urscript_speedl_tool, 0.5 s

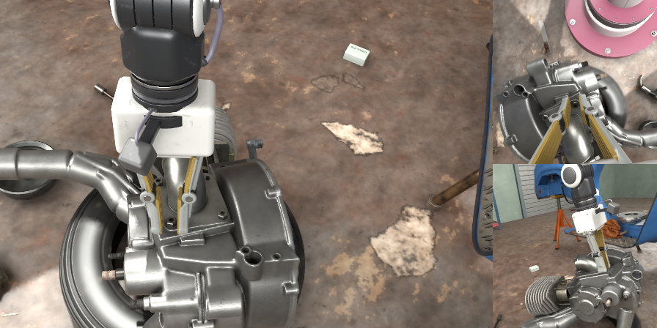R -36 531 318, 3 98 -21, -100 2 -3, 18. Camera 871, 8 79 60, 99 -10 0

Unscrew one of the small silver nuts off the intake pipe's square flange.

speedl(in_tool([-0.003, 0.009, -0.001, 0.00, -0.01, 1.60]), a=5)
rq_move(223)
